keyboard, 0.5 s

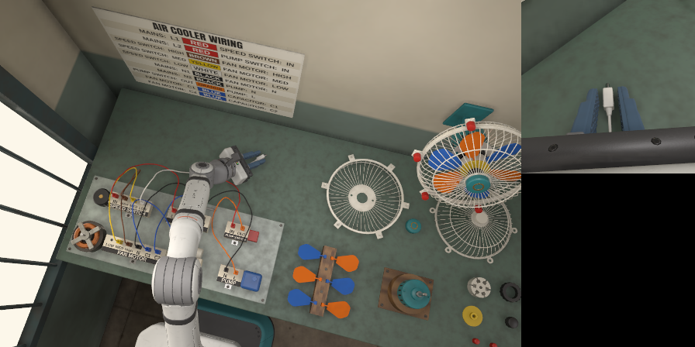R -5 1238 397, 73 53 42, 49 1 -87, 22. Base. Camera 1255, 0 96 27, 100 0 0

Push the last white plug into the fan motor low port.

> f2 w1 x22
